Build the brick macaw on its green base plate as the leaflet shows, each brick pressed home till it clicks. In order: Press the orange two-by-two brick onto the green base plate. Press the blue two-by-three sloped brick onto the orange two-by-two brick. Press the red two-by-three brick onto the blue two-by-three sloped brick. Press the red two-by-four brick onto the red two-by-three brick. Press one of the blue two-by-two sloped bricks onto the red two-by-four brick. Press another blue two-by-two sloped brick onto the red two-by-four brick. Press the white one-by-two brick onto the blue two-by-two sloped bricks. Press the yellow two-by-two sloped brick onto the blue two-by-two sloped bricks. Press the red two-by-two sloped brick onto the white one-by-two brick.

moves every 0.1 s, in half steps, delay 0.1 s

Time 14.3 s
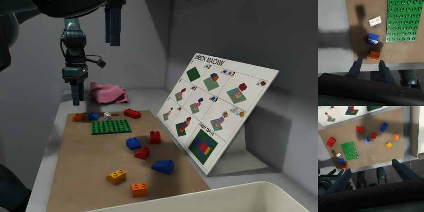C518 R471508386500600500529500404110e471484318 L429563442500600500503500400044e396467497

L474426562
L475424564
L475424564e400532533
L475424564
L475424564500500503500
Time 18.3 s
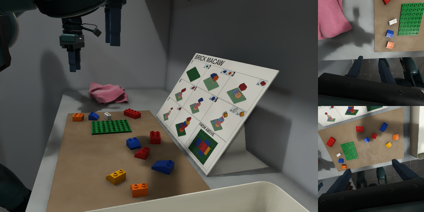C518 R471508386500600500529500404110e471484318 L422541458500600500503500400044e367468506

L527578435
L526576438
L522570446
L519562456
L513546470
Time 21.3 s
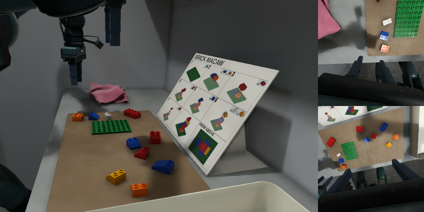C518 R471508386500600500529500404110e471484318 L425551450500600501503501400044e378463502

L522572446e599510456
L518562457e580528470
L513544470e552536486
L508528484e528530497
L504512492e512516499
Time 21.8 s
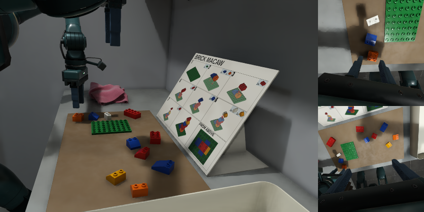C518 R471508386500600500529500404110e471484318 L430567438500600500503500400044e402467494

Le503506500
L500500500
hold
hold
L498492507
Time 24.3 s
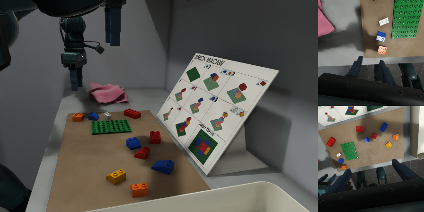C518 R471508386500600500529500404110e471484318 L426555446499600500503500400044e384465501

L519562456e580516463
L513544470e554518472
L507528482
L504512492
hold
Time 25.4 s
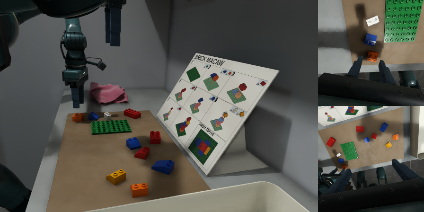C518 R471508386500600500529500404110e471484318 L429565439500600499503499400044e400467495

L476430558
L474426562
L475424564
L473424565
L475424564e409538525
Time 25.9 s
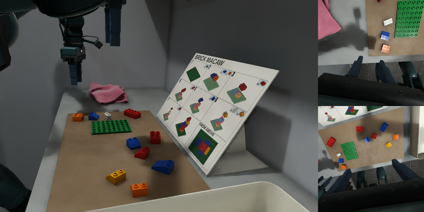C518 R471508386500600500529500404110e471484318 L423547454501600499503499400044e372467505

L474424562e423546520
L477430557e442540513
L484444542
L501494502
L519544458
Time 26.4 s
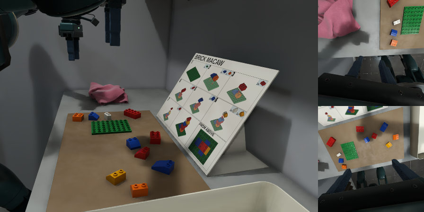C518 R471508386500600500529500404110e471484318 L417528469501600499503499400044e353477510

L527570435
L527574432
L525576434
L527578435e606476465
L527578435e611490462
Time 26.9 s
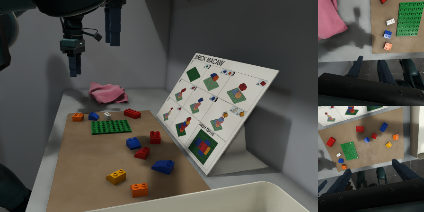C518 R471508386500600500529500404110e471484318 L423545455500600500503500400044e372465505

L526576438e611500455
L524570445e599508456
L519562456e581516462
L513546470e555518474
L507528482e531514484
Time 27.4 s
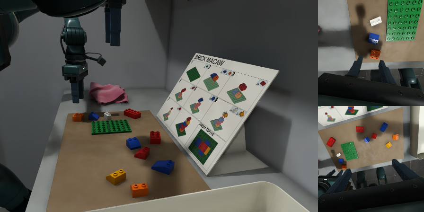C518 R471508386500600500529500404110e471484318 L429564440500600500503500400044e399465494

L502512493
L500504497
hold
hold
L497490510
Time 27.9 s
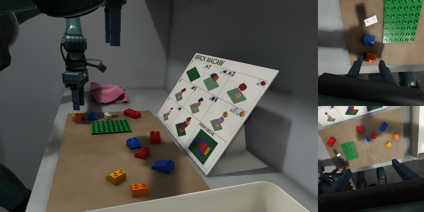C518 R471508386500600500529500404110e471484318 L430567437500600499503499400044e404467492

L493478520
L486458535
L481442549
L476430558
L474426562
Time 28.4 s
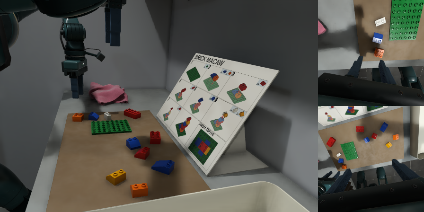C518 R471508386500600500529500404110e471484318 L427557446501600499503499400044e391464498

L475424564
L475424564
L473424565e408542527
L475424564e421548521
L477428557
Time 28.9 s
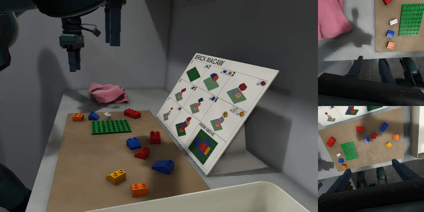C518 R471508386500600500529500404110e471484318 L420537463501600499503499400044e362470508

L484444542
L500492500
L518544457
L527572435
L528576434
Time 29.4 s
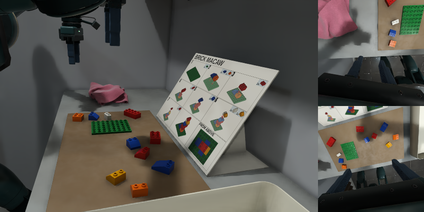C518 R471508386500600500529500404110e471484318 L420534463500600500503500400044e357472508

L527576435
L527576435e606474465
L527576435e613488458
L525576436e612500456
L522570446e598510457
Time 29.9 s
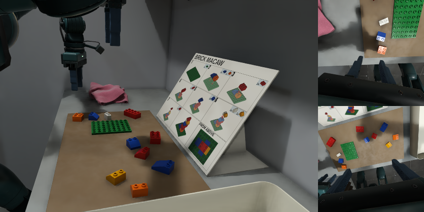C518 R471508386500600500529500404110e471484318 L427555446499600500503500400044e384462500

L518562457e579528469
L513546470e552536486
L508528484e529534496
L504512492e511518502
L500504497
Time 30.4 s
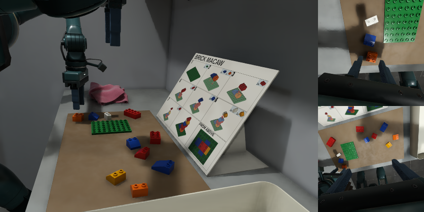C518 R471508386500600500529500404110e471484318 L430567438500600500503500400044e403468494

hold
hold
L499490508
L494478519
L486458535
L479442548
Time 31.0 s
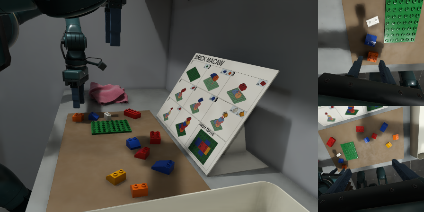C518 R471508386500600500529500404110e471484318 L429565439500600499503499400044e400468496

L476430558
L474426562
L475424564
L475424564
L475422564e409540525
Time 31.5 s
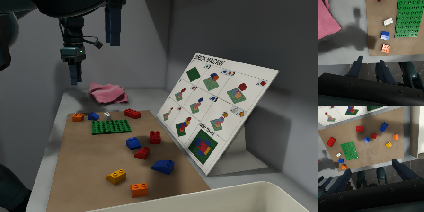C518 R471508386500600500529500404110e471484318 L423547454501600499503499400044e372468506

L474424562
L477430557
L484444542
L501492502
L519544458
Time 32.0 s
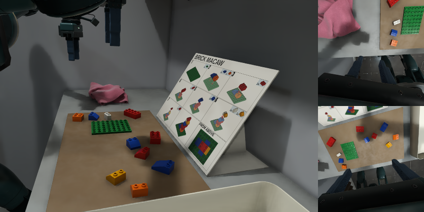C518 R471508386500600500529500404110e471484318 L417528469501600499503499400044e353478510

L527572435
L527574432
L525574434e597466473
L527576435e606478468
L527578435e610486460
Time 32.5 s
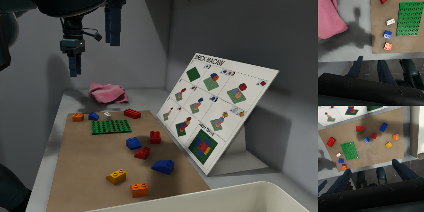C518 R471508386500600500529500404110e471484318 L423545455500600500503500400044e372467505

L526578438e609496456
L522570446e596508455
L519560456e578516464
L513544470e554518472
L507528482e531512484
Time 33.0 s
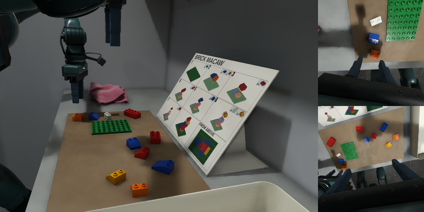C518 R471508386500600500529500404110e471484318 L429562441499600500503500400044e399466495

L502514493e514508492
Le503506500
hold
hold
L498490507
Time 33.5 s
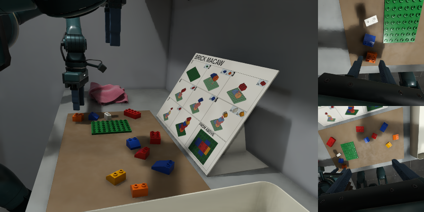C518 R471508386500600500529500404110e471484318 L430568438500600499503499400044e403468493

L493478518
L486458535
L480440550
L476430558
L475426561
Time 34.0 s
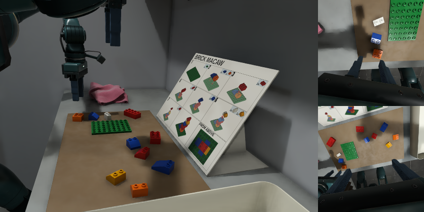C518 R471508386500600500529500404110e471484318 L427559444501600499503499400044e391466499

L475424564
L473424565
L473424565
L475424564e423546520
L477430557
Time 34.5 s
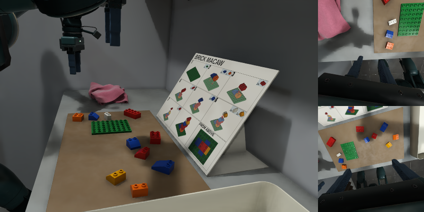C518 R471508386500600500529500404110e471484318 L421539461501600499503499400044e362471508

L484444542
L502494499
L519544458
L526570438
L527574432
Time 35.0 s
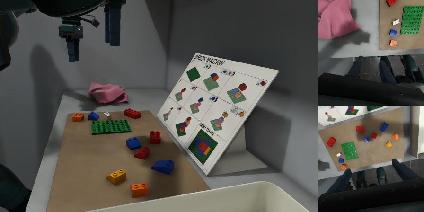C518 R471508386500600500529500404110e471484318 L419533465501600500503500400044e357473509

L527576432e598462471
L527576435e606476465
L527578435e612486459
L525578436e610500457
L522572446
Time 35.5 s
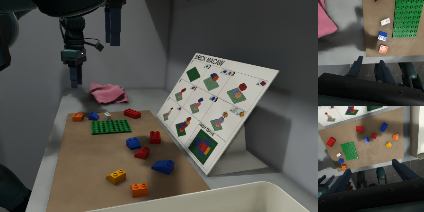C518 R471508386500600500529500404110e471484318 L426553448500600500503500400044e384464501

L519562456
L513544470
L507528482
L502514493
hold
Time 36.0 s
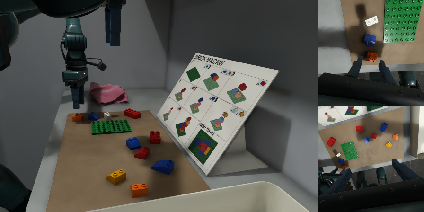C518 R471508386500600500529500404110e471484318 L430567438500600500503500400044e403467493

hold
hold
L498490507
L493478518
L486458535
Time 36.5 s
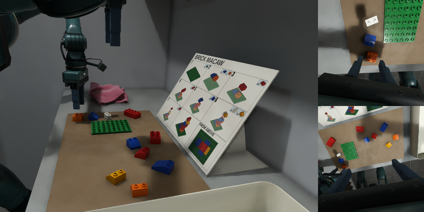C518 R471508386500600500529500404110e471484318 L430566438500600499503499400044e403467493

L481440552
L477430560
L474426562
L474424562
L474424562e398532534
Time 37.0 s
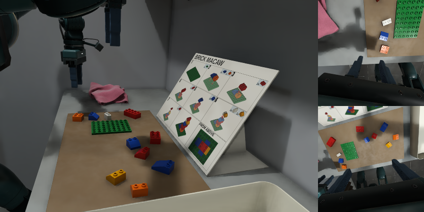C518 R471508386500600500529500404110e471484318 L425551451501600499503499400044e378465503

L475424564
L475424564
L477430557
L484444542
L501492502
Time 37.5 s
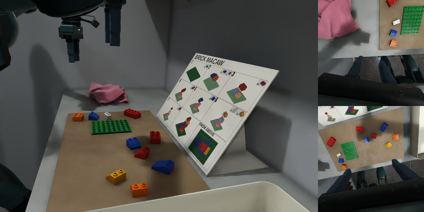C518 R471508386500600500529500404110e471484318 L418530468501600499503499400044e355475509

L519544458
L525572436
L527574432
L525574434e600464470
L527576435e606476465
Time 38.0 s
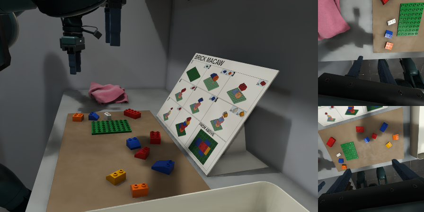C518 R471508386500600500529500404110e471484318 L423542456500600500503500400044e367466506

L527578435e612486459
L526578438e613498453
L522570446e598510454
L519562456e579528469
L513544470e552536486
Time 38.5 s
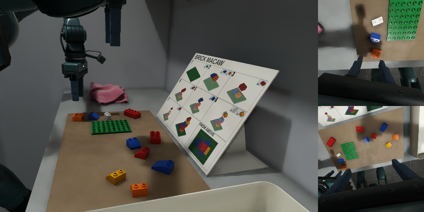C518 R471508386500600500529500404110e471484318 L429562441499600500503500400044e395463495

L507528482e529530496
L504514492e513518500
Le502508503
hold
hold
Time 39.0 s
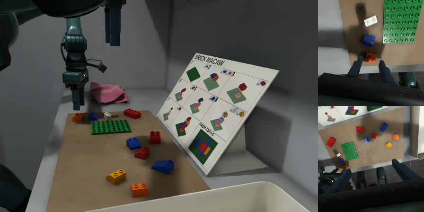C518 R471508386500600500529500404110e471484318 L430568437500600499503499400044e403469494

L496490508
L492478519
L486458535
L481440549
L476430558
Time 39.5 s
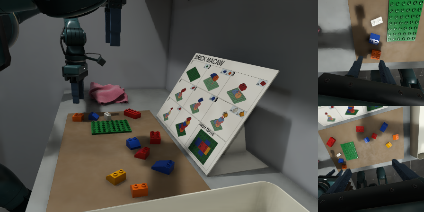C518 R471508386500600500529500404110e471484318 L428561443500600499503499400044e396467497

L474426562
L475424564
L475424564e400532533
L473424565
L475424564
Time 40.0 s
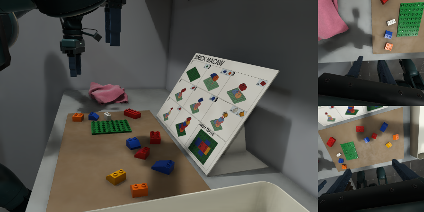C518 R471508386500600500529500404110e471484318 L421541459501600499503499400044e367470507

L477428557
L484444542
L500494500
L518544457
L528570437
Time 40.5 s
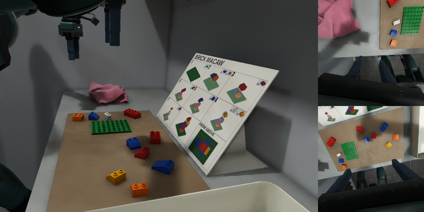C518 R471508386500600500529500404110e471484318 L418531467501600500503500400044e354477510

L528574434e588456477
L525576434e597466473
L525576434e605474464
L527578435e610484460
L526578438e609498456
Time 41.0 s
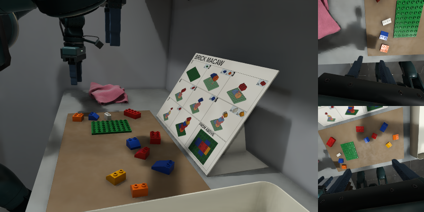C518 R471508386500600500529500404110e471484318 L425551449500600500503500400044e378465503

L522570446e598510457
L519560456e578518464
L513544470
L507528482
L502514493
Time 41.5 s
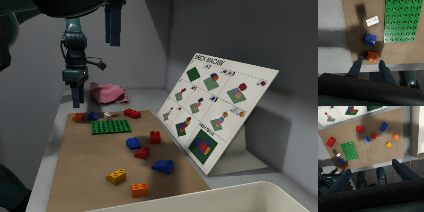C518 R471508386500600500529500404110e471484318 L430566438500600500503500400044e402467494

hold
hold
hold
L498490507
L493478518
L486458535
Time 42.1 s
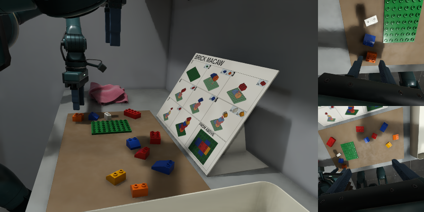C518 R471508386500600500529500404110e471484318 L430567438500600499503499400044e402468494

L480440550
L476430558
L475426561
L475424564
L473424565
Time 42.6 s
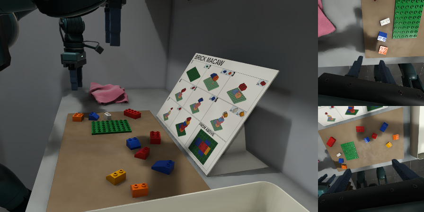C518 R471508386500600500529500404110e471484318 L425551451501600499503499400044e379466503

L473424565e408540527
L475424564e423546520
L477428557e442540513
L484444542
L502494499
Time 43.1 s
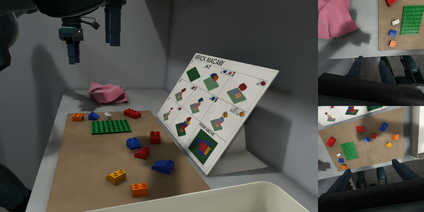C518 R471508386500600500529500404110e471484318 L418531467501600499503499400044e355476510

L519544458
L528570437
L527576432
L525576434
L527576435
